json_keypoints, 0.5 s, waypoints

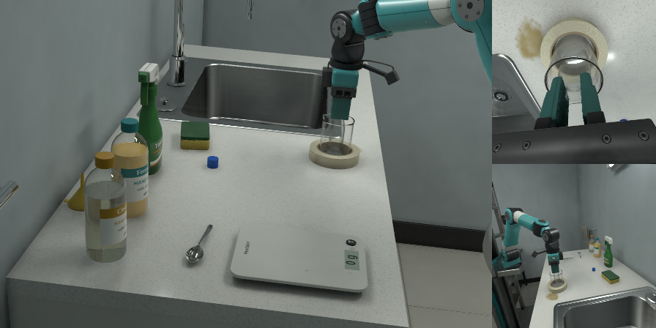R 592 -440 113, 0 0 -100, 0 100 0, 18. Camera 670 1035 647, 7 -90 -42, -99 -11 7
{"arm": {"points": [591.7, -440.5, 233.1, 591.6, -459.4, 113.1, 591.6, -421.3, 113.1]}}

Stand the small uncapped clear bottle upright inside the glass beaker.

{"arm": {"points": [592.5, -439.9, 218.0, 592.5, -456.9, 98.0, 592.5, -422.8, 98.0]}}
